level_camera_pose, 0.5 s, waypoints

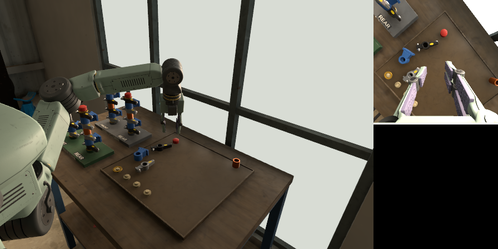R -52 457 830, -4 97 24, 99 1 14, 41. Base. Camera 1443, 1 47 88, 100 -2 0
R487614458496597524599501514041 B500500500

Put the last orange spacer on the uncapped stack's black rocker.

R531628454506592540599500487041
